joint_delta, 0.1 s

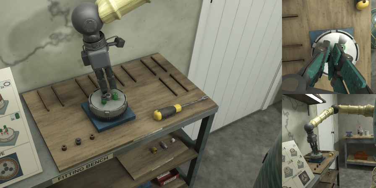R joints 103 20 58 93 104 75 5, 741 -37 125, -12 -19 -97, -87 49 1, 9. Torso joints 740. Base. Camera 105 406 747, 56 -52 -65, -64 -77 6

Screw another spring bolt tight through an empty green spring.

R498505495482566484753491 B500500500
